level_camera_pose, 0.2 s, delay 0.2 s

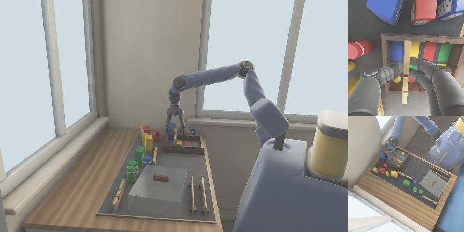R 35 572 1484, 6 100 -2, 100 -6 -6, 6, tips 0 -14 175, 15 14 177, -15 15 177. Base. Camera 672, 1 30 95, 100 -4 0
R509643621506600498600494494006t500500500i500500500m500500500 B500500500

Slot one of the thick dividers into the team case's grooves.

R509645621506600498600494494000t500522489i500483492m500481492
